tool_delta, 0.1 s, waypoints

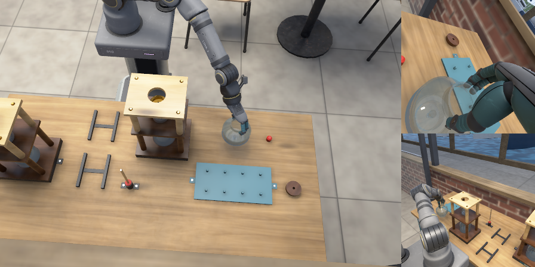R 171 1055 565, 0 100 0, 46 0 -89, 50, tips 13 8 105, 18 70 105, 3 71 105. Base. Camera 1206, 2 90 45, 100 -3 0

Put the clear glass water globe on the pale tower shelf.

R483493420500499490486t502531493i499479497m501488497
